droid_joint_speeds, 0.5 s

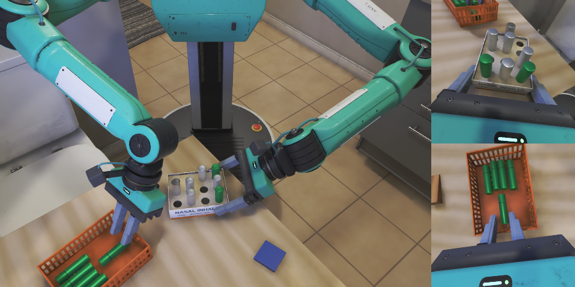R joints 101 19 -114 76 -108 78 104, 764 -162 54, 39 -35 -85, -67 -74 0, 23. L joints 74 39 -88 92 -58 36 -55, 641 24 24, 11 -85 -51, -99 -13 0, 97. Torso joints 493. Camera 1116 22 696, -68 0 -74, 0 100 0

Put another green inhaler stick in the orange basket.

[-0.09, -0.15, 0.50, -0.45, 0.94, 0.33, -0.80, 0.79, 0.00, 0.00, 0.00, 0.00, 0.00, 0.00, 0.00, 0.16, 0.000]
